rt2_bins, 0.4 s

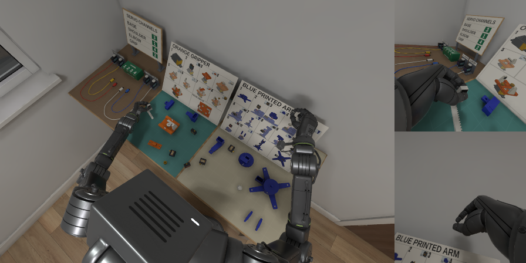R 585 -278 392, 76 37 -54, 65 -37 67, 0, tips 13 31 104, 13 47 105, 5 37 62, -8 33 55, -18 33 50. L 626 396 79, 65 -49 -58, -60 -80 0, 6, tips 12 -30 104, 20 -48 106, 6 -48 105, -9 -34 48, -18 -34 43. Base. Camera 119 -85 1049, 40 16 -90, 30 -95 -4

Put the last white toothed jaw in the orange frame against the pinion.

0 128 128 128 128 128 128 255 128 128 128 128 128 128 128 128 128 128 128 128 128 128 128 114 114 171 198 152 141 255 128 128 128 128 128 128 128 128 128 128 127 127 128 127 128 128 128 128
